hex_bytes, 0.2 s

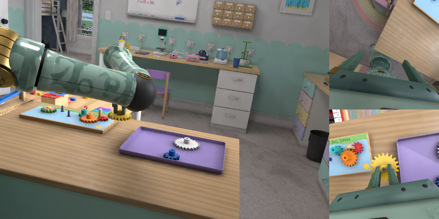R -122 354 1090, 6 94 33, 99 -1 -15, 20. L -612 176 931, 0 100 0, 100 0 4, 110. Base. Camera 456, 3 29 96, 99 -11 0

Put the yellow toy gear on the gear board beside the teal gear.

8AF5C583380480E804FFF800800800800800800000800800800
